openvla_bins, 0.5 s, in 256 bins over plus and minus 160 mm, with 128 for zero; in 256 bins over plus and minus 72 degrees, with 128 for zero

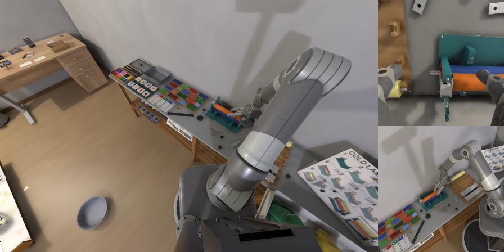R 413 -32 944, -3 50 86, -78 -56 30, 126, tips 0 -77 176, 30 123 158, 0 72 178, -30 124 157. Base. Camera 897, 0 -54 -84

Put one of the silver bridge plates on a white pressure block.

104 189 110 127 142 150 149 128 137 129 128 128 128 128 112 128 128 128 128 128 128 128
